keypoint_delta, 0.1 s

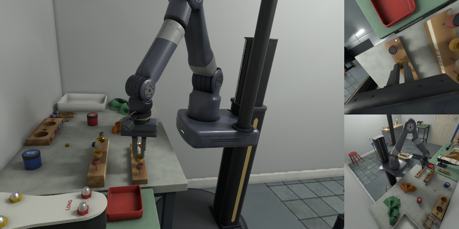R -80 372 612, 1 100 0, -100 1 -5, 14. Base. Camera 1242, 3 35 94, 100 -8 0

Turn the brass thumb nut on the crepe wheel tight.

R500500500495499497505499508 B500500500
